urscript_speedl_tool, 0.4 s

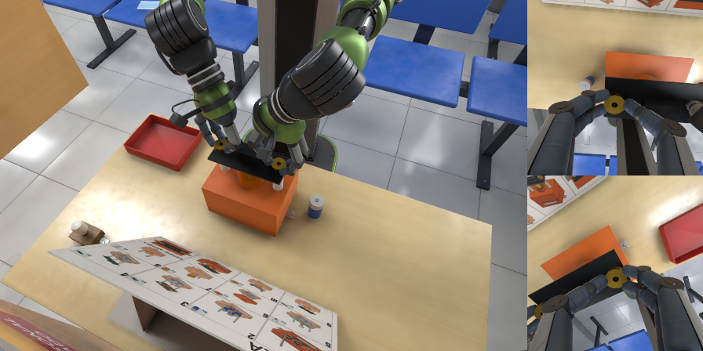R -95 505 431, -2 100 1, -68 -2 73, 18, tips 0 -18 142, 12 18 145, -12 15 144. L 19 504 378, 2 100 0, -91 1 42, 19, tips 0 19 144, 12 -16 146, -12 -18 146. Base. Camera 693, -1 82 57, 100 2 0

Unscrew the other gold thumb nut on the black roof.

speedl(in_tool([-0.002, 0.003, -0.002, 0.01, 0.01, -2.12]), a=5) # right
rq_move(249) # right
set_thumb([0.000, 0.004, -0.001]) # right
set_index([0.000, -0.005, -0.003]) # right
set_middle([0.000, -0.007, -0.002]) # right
speedl(in_tool([0.002, 0.000, -0.002, 0.01, -0.03, -2.11]), a=5) # left
rq_move(246) # left
set_thumb([0.000, -0.011, -0.006]) # left
set_index([0.000, 0.010, -0.004]) # left
set_middle([0.000, 0.008, -0.003]) # left
set_base([0.000, 0.000, 0.000])
